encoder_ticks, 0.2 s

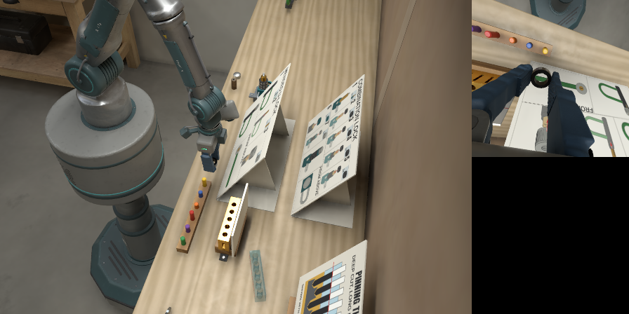R joints 65 24 136 12 21 -24, 205 -323 157, 6 5 -100, 79 61 8, 32. Torso joints 304. Base. Camera -266 -1049 1200, 39 51 -77, 78 -62 -1
2784,2324,3592,2190,2291,1775,32,304,0,0,2048

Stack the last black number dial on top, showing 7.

2687,2308,3603,2219,2284,1916,21,304,0,0,2048
